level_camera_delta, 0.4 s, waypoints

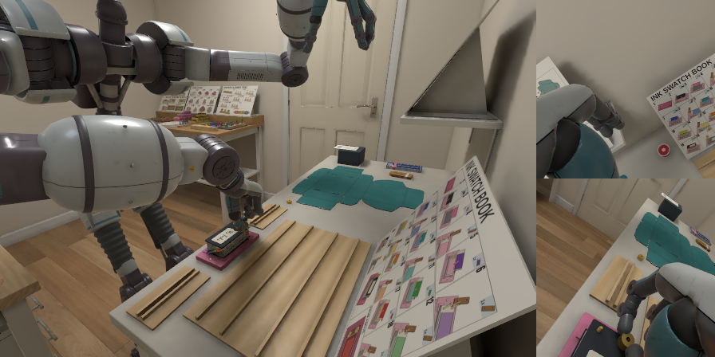R -68 363 595, 0 100 0, 54 0 84, 0, tips 15 45 133, 35 70 135, 9 56 86. L 168 -84 717, 0 100 0, -84 0 54, 119, tips 22 14 152, 30 -130 154, 6 -130 154. Base. Camera 412, -1 36 93, 100 2 0

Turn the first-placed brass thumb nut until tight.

R499501500t511504497i494496497m500500499 L500500500 B500500500
